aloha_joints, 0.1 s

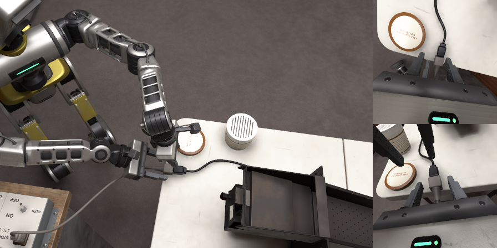R joints 101 -1 -112 66 -112 18 47, 609 178 28, 58 66 -48, 75 -66 0, 58. L joints 100 18 -77 45 -107 105 72, 615 217 88, 14 15 -98, 75 -67 0, 48. Torso joints 292. Camera 938 -17 1041, -36 30 -88, 60 80 3
[1.752, 0.310, -1.339, 0.785, -1.862, 1.835, 1.262, 0.44, 1.769, -0.018, -1.956, 1.161, -1.955, 0.323, 0.821, 0.53, 0.292]

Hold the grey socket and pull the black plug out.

[1.752, 0.310, -1.339, 0.785, -1.861, 1.835, 1.262, 0.44, 1.745, -0.042, -1.962, 1.116, -1.945, 0.307, 0.799, 0.53, 0.292]
